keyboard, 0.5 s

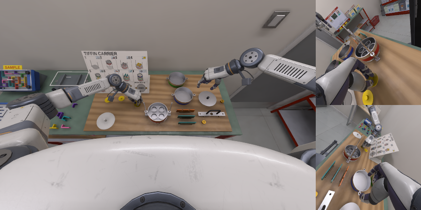R 268 483 360, 0 100 0, -98 0 21, 38, tips 15 10 124, 15 84 126, 6 43 74, -10 40 66, -21 39 60. L -148 654 349, 0 100 0, -98 0 22, 5, tips 14 -36 125, 25 -55 127, 6 -56 125, -10 -40 61, -21 -39 55. Base. Head 0 63. Camera 718, 0 89 45, 100 0 0

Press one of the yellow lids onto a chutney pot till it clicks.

R> x1 L> d88 r38 s17 q9 x5 thumb 0 -1 0 middle 0 2 0 ring -1 -1 -2 little 0 -1 -1
